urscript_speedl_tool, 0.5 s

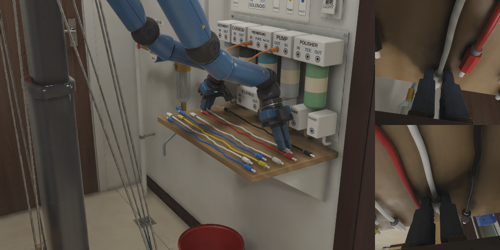R 299 571 1366, 25 87 -44, 87 0 49, 13. L 64 572 1786, -24 87 43, -87 0 -49, 13. Base. Camera 590, -1 34 94, 100 2 0

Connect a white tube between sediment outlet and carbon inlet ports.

speedl(in_tool([-0.027, -0.001, -0.026, 0.00, 0.00, 0.00]), a=5) # right
rq_move(255) # right
speedl(in_tool([-0.010, 0.002, -0.037, 0.00, 0.00, 0.00]), a=5) # left
rq_move(255) # left
set_base([0.000, 0.000, 0.000])
